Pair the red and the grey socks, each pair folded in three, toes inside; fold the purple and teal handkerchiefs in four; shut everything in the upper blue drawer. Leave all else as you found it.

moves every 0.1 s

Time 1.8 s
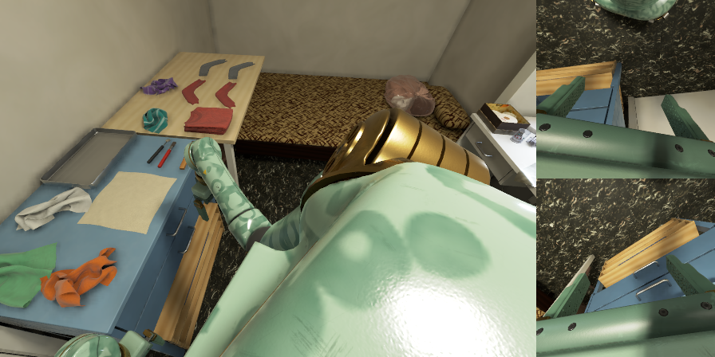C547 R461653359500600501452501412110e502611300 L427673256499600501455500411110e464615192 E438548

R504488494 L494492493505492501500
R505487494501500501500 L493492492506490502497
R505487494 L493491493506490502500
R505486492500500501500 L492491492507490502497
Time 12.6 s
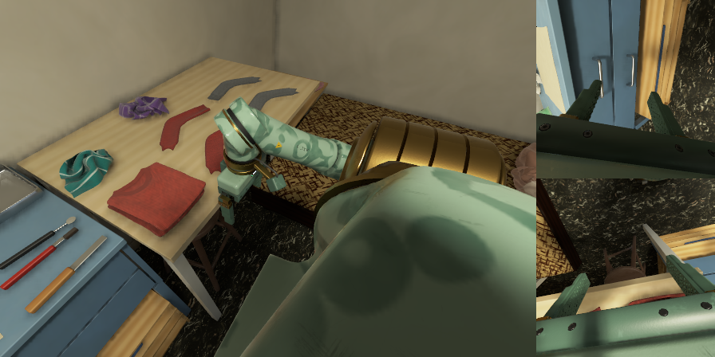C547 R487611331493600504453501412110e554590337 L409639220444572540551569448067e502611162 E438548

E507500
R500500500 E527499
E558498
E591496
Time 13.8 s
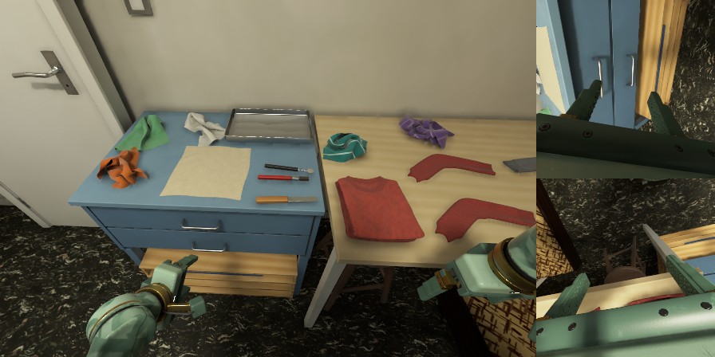C545 R587612284501600508400501507110e620592225 L455640309513572568473569432067e440612201 E504545

hold
hold
hold
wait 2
L497506515504497498488
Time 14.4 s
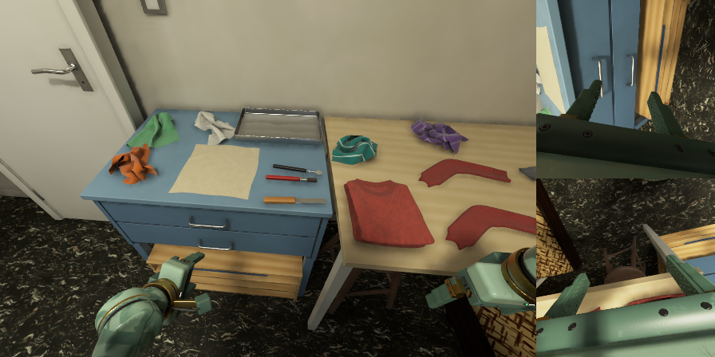C545 R589612281501600508400501509110e620592222 L457640310515572568472569433067e439612202 E505545

L494512531508494495483
L492515537510494495500
L492514536510494495495
L492514536510493495500
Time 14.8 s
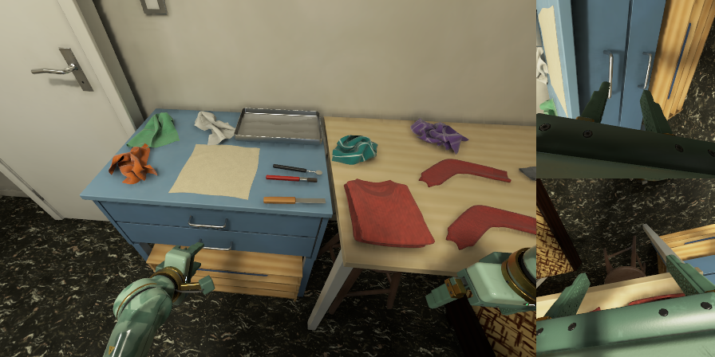C545 R589612281502600508400501509110e620592222 L454646325514562578483579441045e439615210 E505545

L492514536510493495495
L492514536510494495500
L493514535510494496500
L496513530506496497500
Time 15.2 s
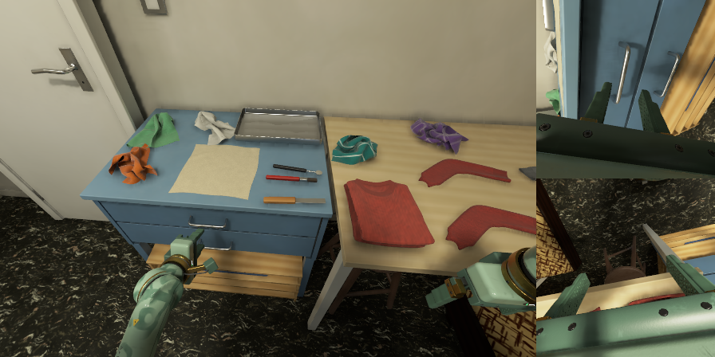C545 R589612281502600508400501509110e620592222 L451653341510549587494587452040e441618221 E505545

L500512525
L501512523
L502512522
L502511522
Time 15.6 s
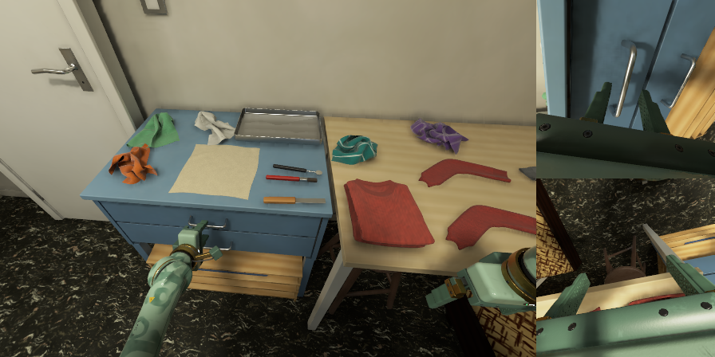C545 R589612281502600508400501509110e620592222 L451658352510547588496588453040e442618232 E505545

L502510521
L501507513
hold
hold
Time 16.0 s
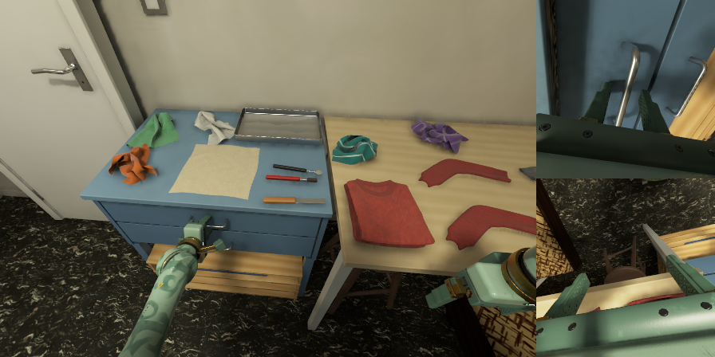C545 R589612281502600508400501509110e620592222 L452661357510547588496588453040e442618239 E505545

hold
L500500500500500500460
hold
hold
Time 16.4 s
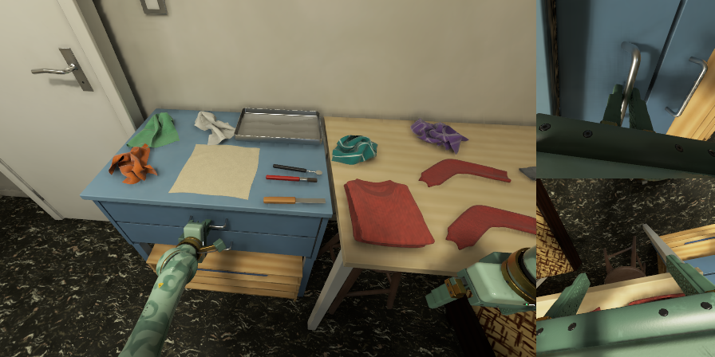C545 R589612281501600508400501509110e620592222 L452661358510547588496588453009e442618239 E505545

hold
L500500497
L499500492e497501492
L499500485e496501486
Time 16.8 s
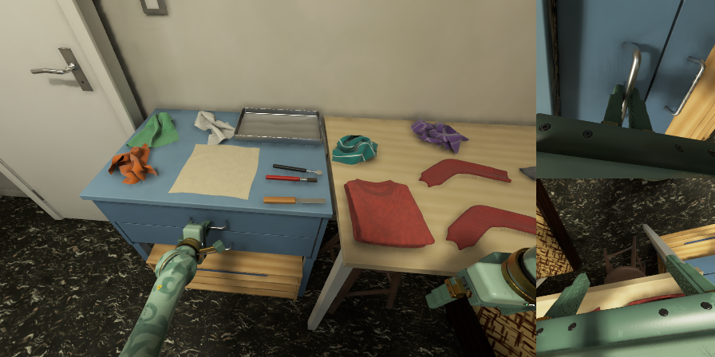C545 R589612281501600508400501509110e620591222 L452661355510547588496588453010e442618238 E505545

L498500479e497500480
L498500477e498500478
L498500476e498500477
L497500475e497499476
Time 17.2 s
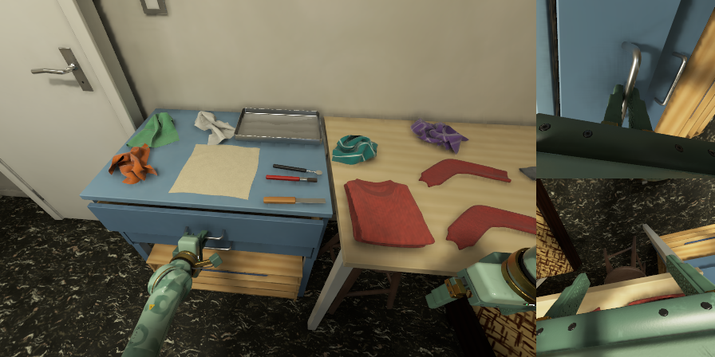C545 R589612281501600508400501509110e620591222 L451661346510547588496588453010e441618229 E505545

L497500473e497497474
L497500471e497496473
L497501470e497495472
L497501469e497494472
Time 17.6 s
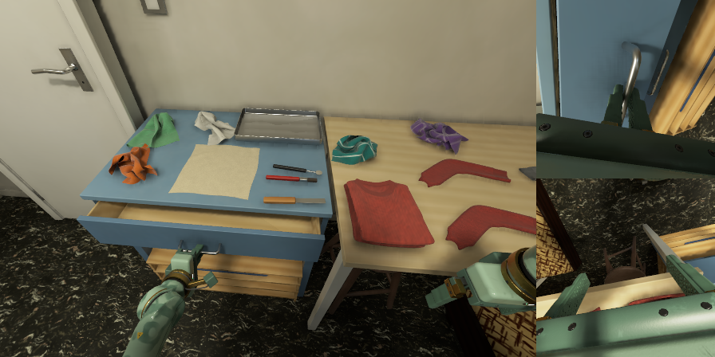C545 R589612281501600508400501509110e620592222 L450661334510547588496588453010e439617217 E505545

L496501469e496493471
L496501468e496492472
L496501468e496491472
L496501468e496489473
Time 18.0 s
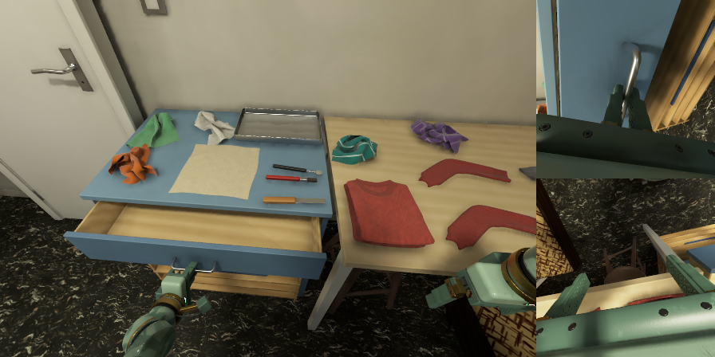C545 R589612281501600508400501509110e620591222 L448661320510547588495588454010e438613204 E505545

L496501469e496488474
L496501469e496488475
L496501470e496487476
L496501471e497486477
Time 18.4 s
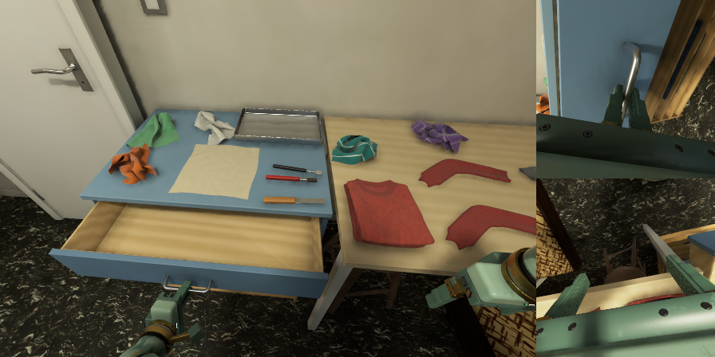C545 R589612281501600508400501509110e620592222 L447661307510546588495589454010e436608193 E505545

L496501472e497487479
L496501473e497487481
L496501475e497487483
L496501478e498488485
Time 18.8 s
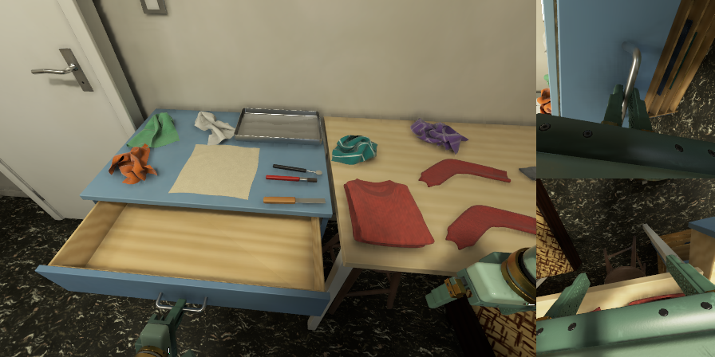C545 R589612281501600508400501509110e620592222 L446661296510546588495589454010e435602185 E505545

L496501480499499500500e498489487
L496501482
L497501489
hold
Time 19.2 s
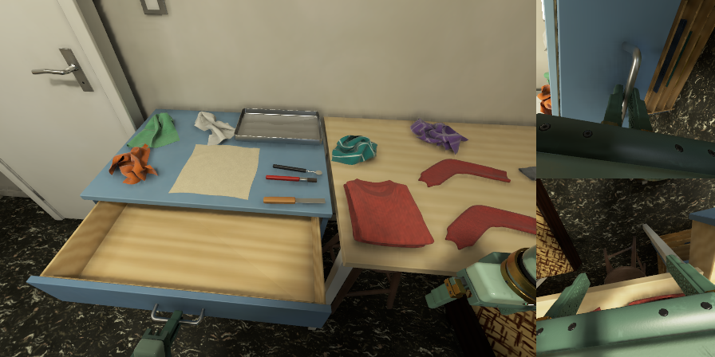C545 R589612282501600508400501509110e620592222 L445661291510547588495588454010e434598181 E505545

hold
L498501499500499500530
hold
hold
hold
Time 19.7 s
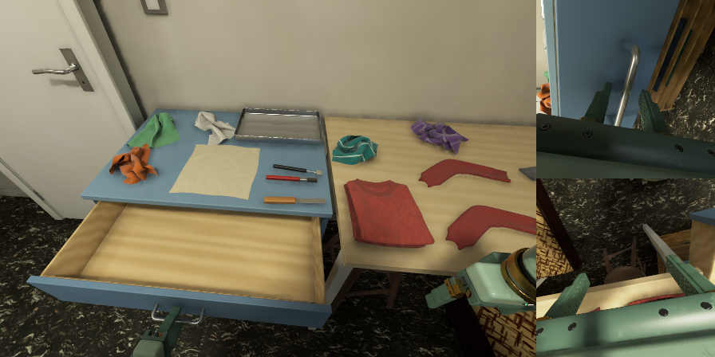C545 R589612281502600508400501509110e620592222 L445662290509547588496588454040e434598180 E505545

L500498499
L499494491
L498490482
L497488477
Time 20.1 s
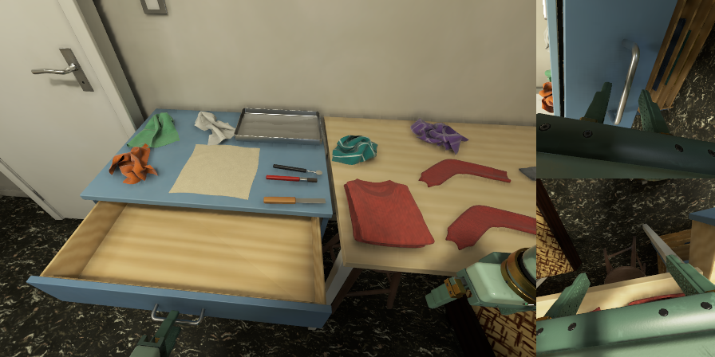C545 R589612281502600508400501509110e620592222 L445659286509547588496588453040e434595177 E505545

L497489479499501501500
L493492487494503503500
L489496496488505505500
L487498499486506506500
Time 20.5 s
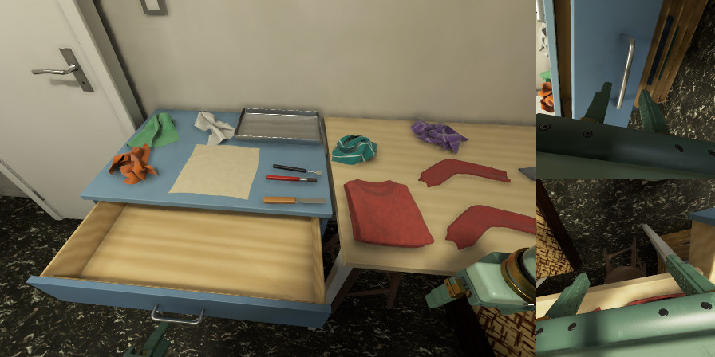C545 R589612282501600508400501509110e620592222 L442656280510555583490583446040e429589173 E505545

L486497499486506507500
L486497499486506507500
L486497499485505507500
L486497499485505506500e474504513
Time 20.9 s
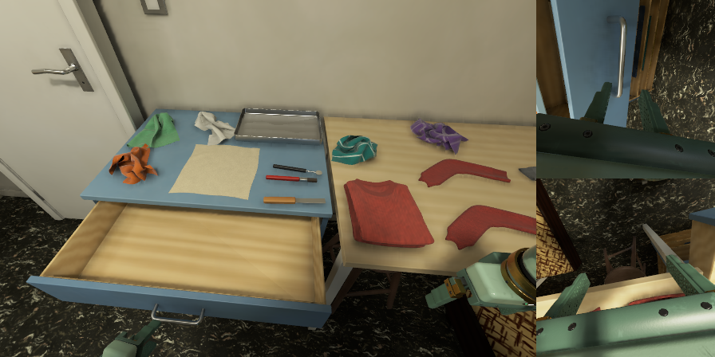C545 R589612281502600508400501509110e620592222 L436655280510573568477568430040e420590176 E505545

L487496498486506506500e471504516
L486496498486506507500
L486496498485506507500
L486496498485506507500
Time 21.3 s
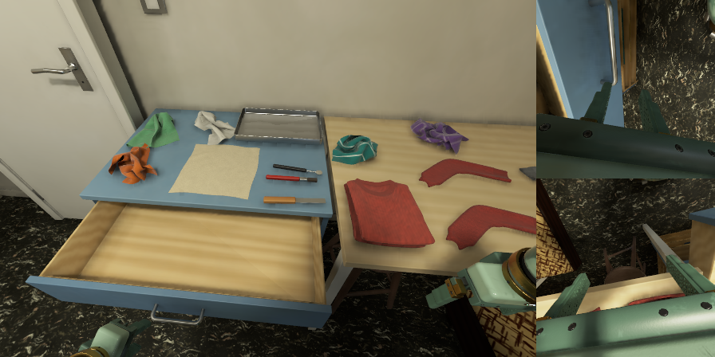C545 R589612281501600508400501509110e620591222 L430652279507587549464548420040e408591183 E505545

L486495500486507507500
L489490506488510506500
L493486511490514505500
L494484514491516504500
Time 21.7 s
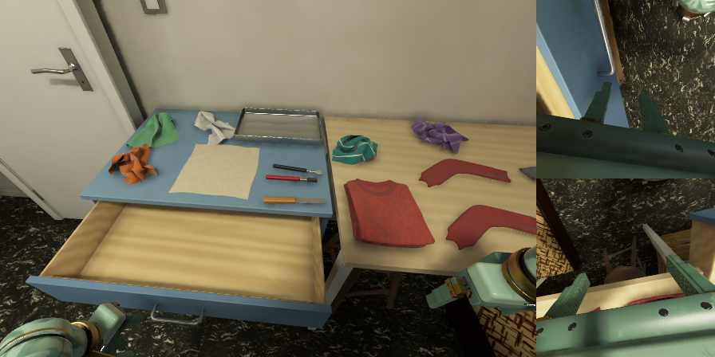C545 R589612281502600508400501509110e620591222 L425648281505595532448530420040e397594196 E505545

L495483515492516504500
L495482514492516504500
L495483513492514504500
L496490508495509502500
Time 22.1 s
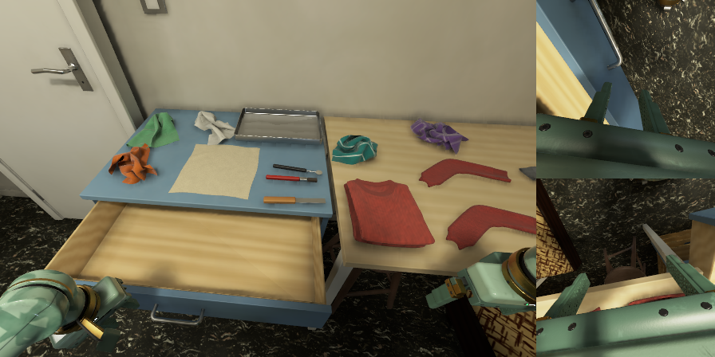C545 R589612281502600508400501509110e620591222 L423641287504598520429517432040e385592214 E505545

L498497503
hold
hold
L498493506497507502500
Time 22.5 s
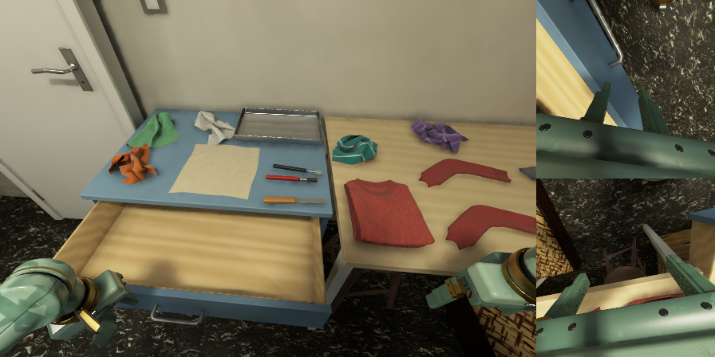C545 R589612281502600508400501509110e620591222 L422640288505598518427516433040e384591216 E505545

L496485512493513504500
L494482515492515504500
L494482514493516504500
L498483512497517504500
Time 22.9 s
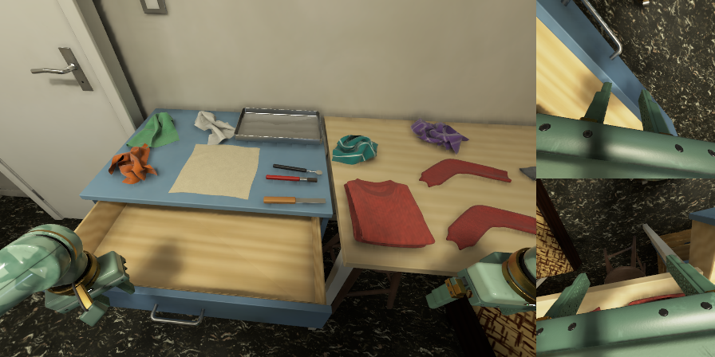C545 R589612281502600508400501509110e620591222 L420633294501600507414505450040e376584233 E505545

L502486511501518504500
L505487510502518503500e501499514
L506487510503518503500
L506487511504518503500
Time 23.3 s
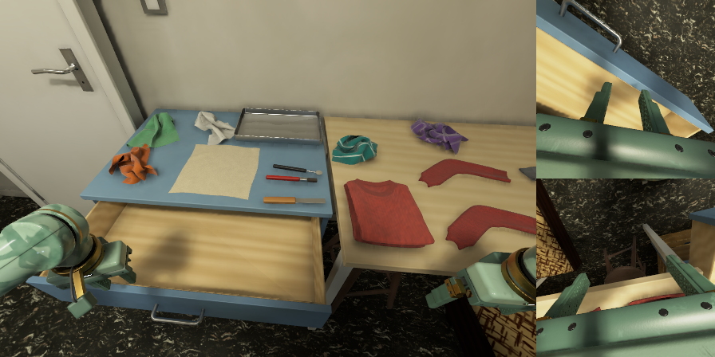C545 R589612281502600508400501509110e620592222 L422627299498600510403500476040e375583240 E505545

L506488511503518503500
L506487510503518503500
L506487510504518503500e504502511
L506487510503518503500e504504510
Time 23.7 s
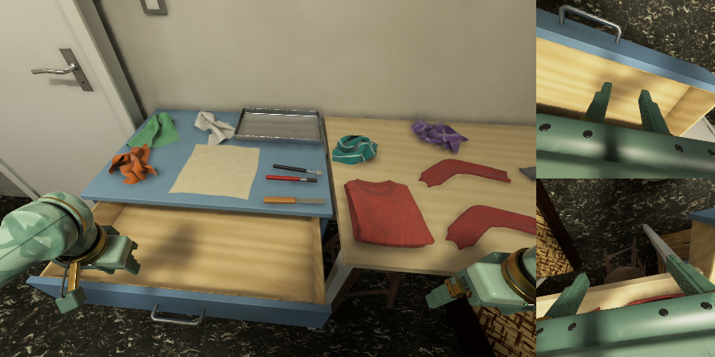C545 R589612281502600508400501509110e620592222 L425622303496599516400496503040e376582246 E505545

L506487511503518503500
L506488511504518503500
L506488510503518503500
L506487511503518504500
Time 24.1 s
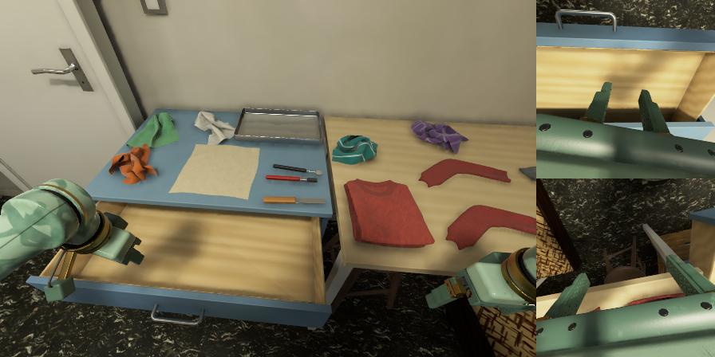C545 R589612281502600508400501509110e620592222 L427616308497598521405490530040e377583250 E505545

L507487511504518504500e505503510
L507487510504518503500e506505509
L506487510503518503500e505503509
L506487511503518503500e505502510
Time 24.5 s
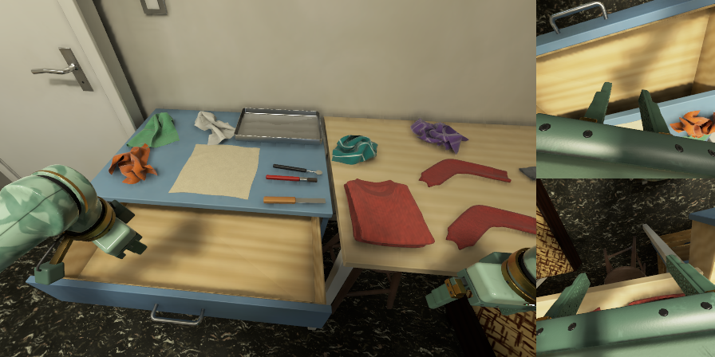C545 R589612281502600508400501509110e620591222 L430610313498596527418483555040e380584255 E505545

L507487511503518503500e505502509
L507487510503518503500e505502509
L507487510504518503500
L507488510504518503500
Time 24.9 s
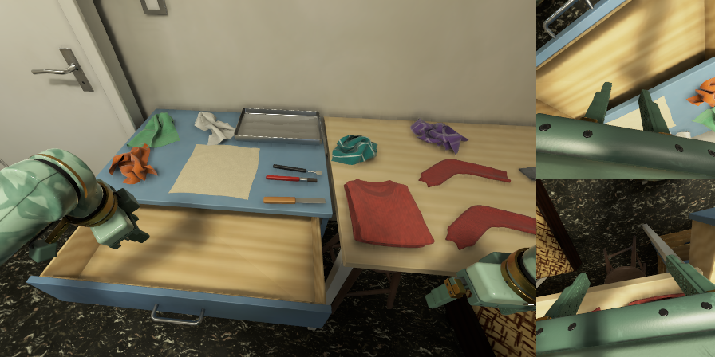C545 R589612281502600508400501509110e620592222 L433605318501595532437476574040e382585259 E505545

L506488509503517503500
L503492505502510502500
L501498502
hold
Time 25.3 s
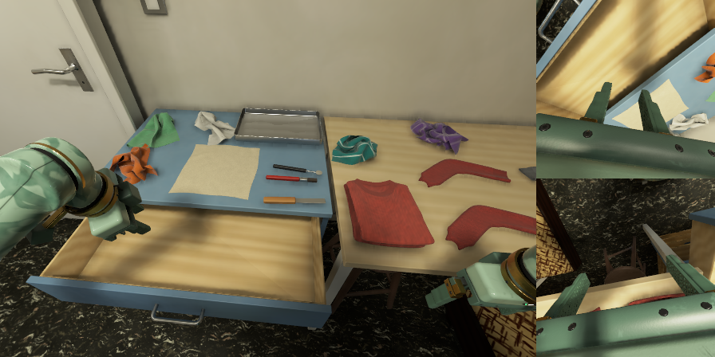C545 R589612281502600508400501509110e620592222 L435602320504594534451472582040e383585262 E505545

L500500500500500500500
hold
L500499499
R500500500
R501501501501499499500
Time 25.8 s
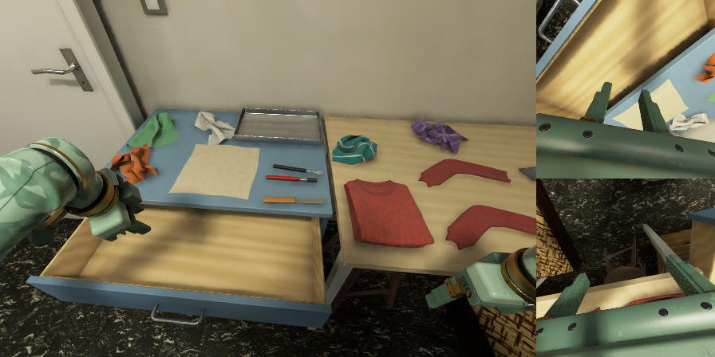C545 R589612281502600508400501509110e620592222 L435602320504594534451472582040e383584262 E505545

R502502503502497498500
R502502505503495497500
R503503508504493496500
R504504510505491495500
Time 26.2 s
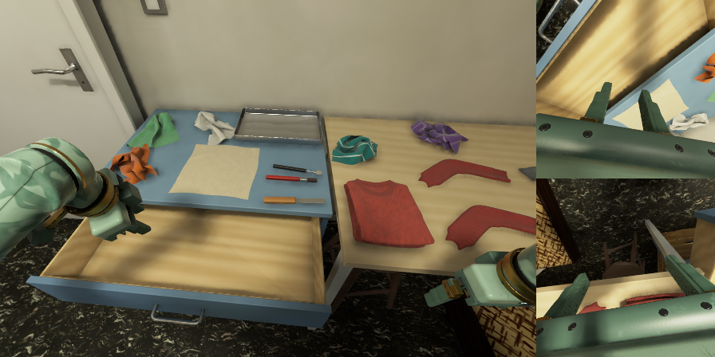C545 R590613284505599512400505502110e619593222 L435602320504594534451472582040e383584262 E505545

R505505511505489494500e498503498
R505505513506488493500e498502498
R504504516508487492500e496505497
R503504518509485491500e494507497
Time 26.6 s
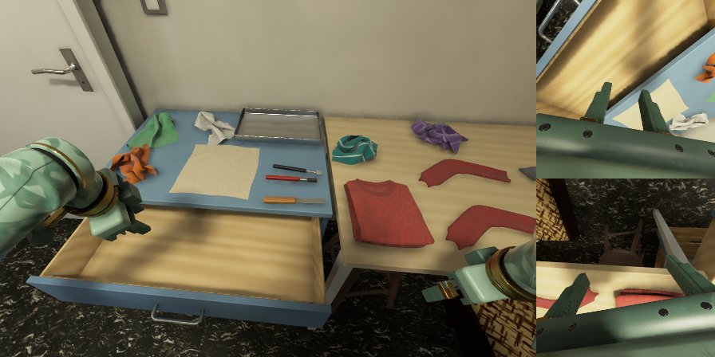C545 R592615290512597523402516485110e617594221 L435602320504594534451472582040e383584262 E505545

R502503520510483489500e493507496
R501502522511482488500e492507495
R499500523512481488500e491508495
R495498525512479487500e490509495
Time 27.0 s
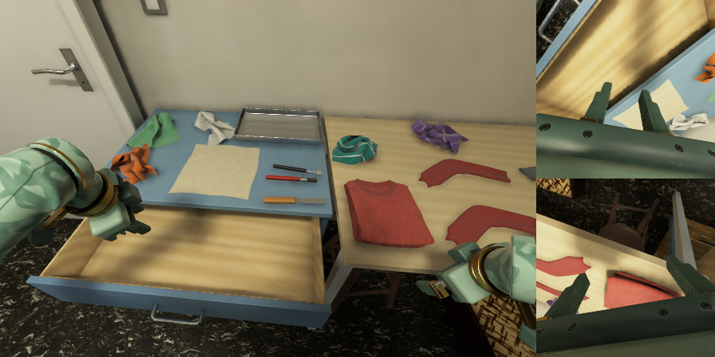C545 R592616300520589542414536464110e614597220 L435602320504594534451472582040e383584262 E505545

R492496526513478485500e489509494
R488494527515477484500e488509493
R484491527516476484500e488510492
R480487526517475483500e487510492
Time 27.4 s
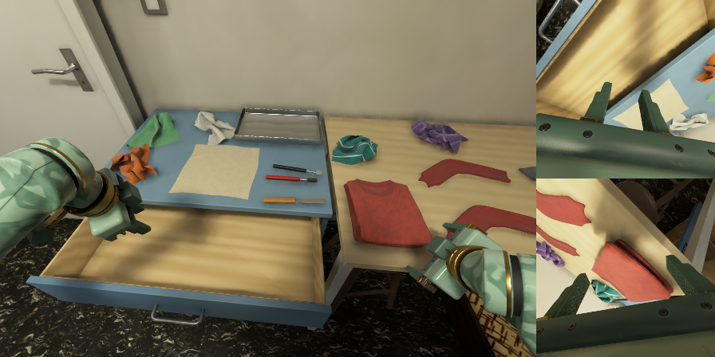C545 R587614312521573565442563448110e610601218 L435602320504594534451472582040e383584262 E505545

R476482525518475481500e487509492
R473477524520476480500e487508492
R472471522523477478500e488508492
R473465520525478476500e489507493
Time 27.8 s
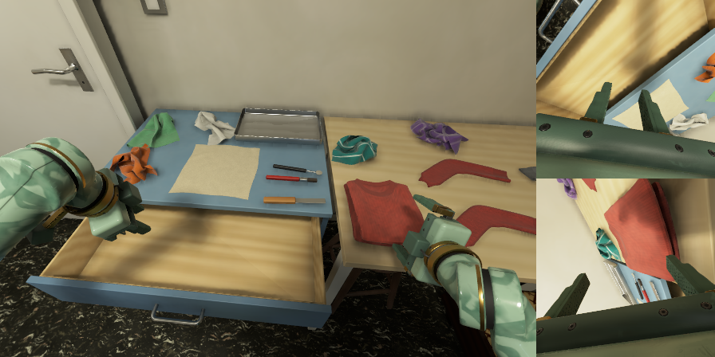C545 R576604322511545589485589457110e605605215 L435602320504594534451472582040e383584262 E505545

R476458518527480473500e491505495
R480451515529483470500e493503497
R484444511531486466500e495502500
R488440507533488463500e498501502
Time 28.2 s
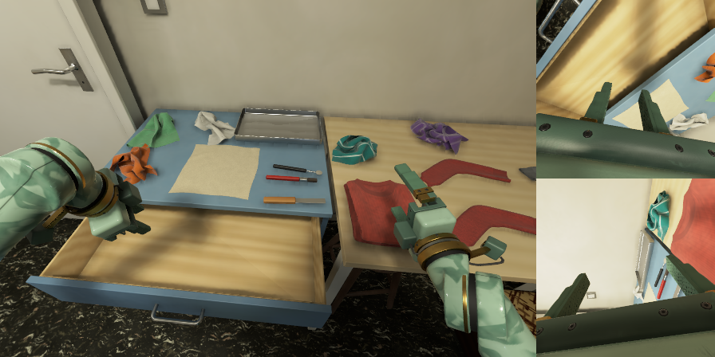C545 R567584329497503600535594498110e602607215 L435602320504594534451472582040e383584262 E505545

R490440502534491459500e501500504
R490442497535494457500e502499506
R489448491535496455500e503499507
R486457487535498453500e503499507
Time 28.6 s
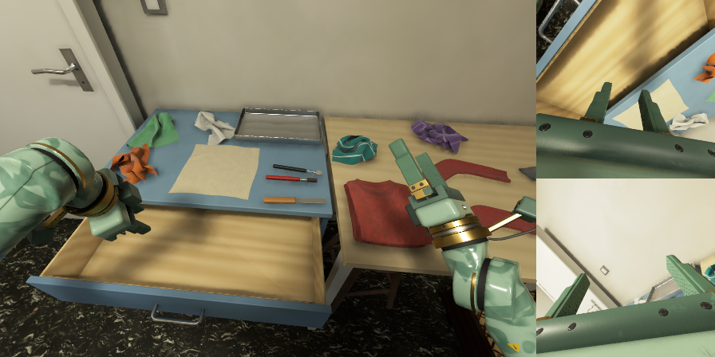C545 R562559328475463589581543541110e603606217 L435602320504594534451472582040e383584262 E505545

R484468485534499452500e503498508
R482481484532500451500e503498508
R483492483531500452500e503498508
R484505485529500452500e504497508
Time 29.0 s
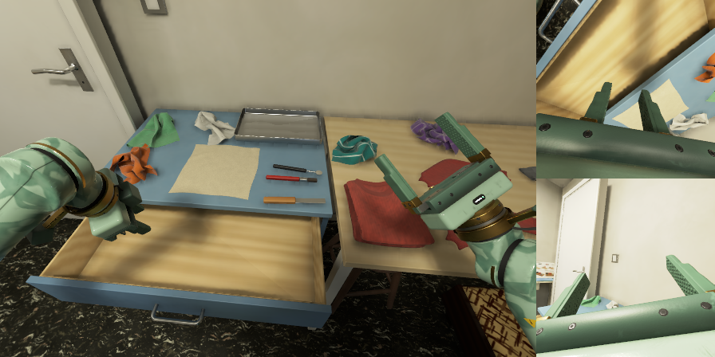C545 R554551321442456568581458542110e605605220 L435602320504594534451472582040e383584262 E505545

R486515486528499451500e505496509
R487524487526497452500e506496510
R489531488524495452500e508494510
R492536488524493452500e509493511
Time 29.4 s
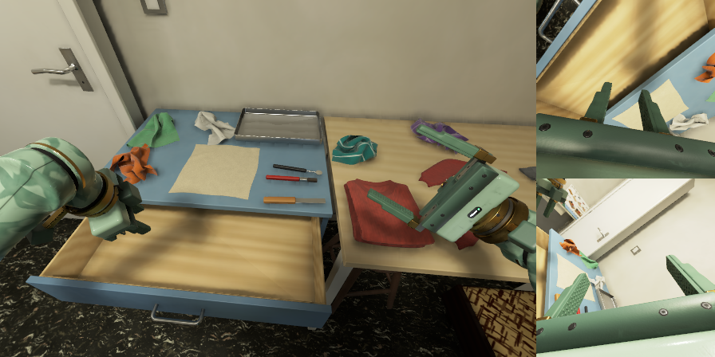C545 R548561316416485553526405515110e608603224 L435602320504594534451472582040e383584262 E505545

R495540487523490453500e509492511
R498543487522487454500e510491512
R502544486521484455500e511490512
R507543486519482456500e511490512
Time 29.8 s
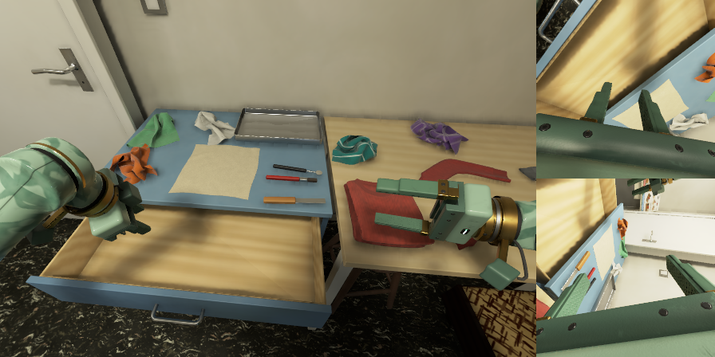C545 R548580310414531539458412479110e611600228 L435602320504594534451472582040e383584262 E505545

R513539487518481457500e511489512
R519535489517480459500e510489511
R524531491515480461500e510488511
R527525493512481464500e509489510
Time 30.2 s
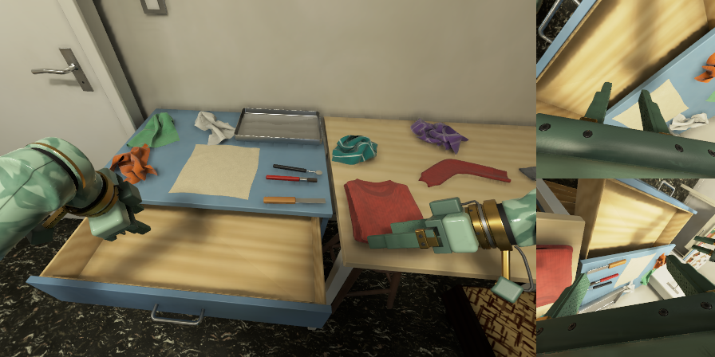C545 R556595306436571530428459444110e615596233 L435602320504594534451472582040e383584262 E505545

R529520495511481466500e509489509
R530514497509482468500e508489508
R530510499508484471500e507490508
R528506501507485474500e506492506
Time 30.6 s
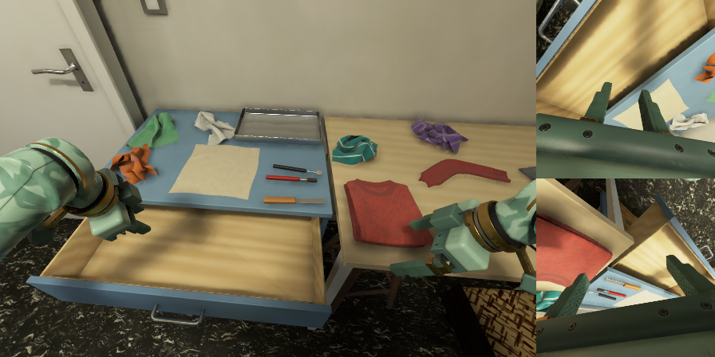C545 R569602304468590530438504422110e618592236 L435602320504594534451472582040e383584262 E505545

R526502502505487477500e505492506
R524500502504489480500e504493505
R521499501503491482500e504494504
R517498501502493485500e504495503
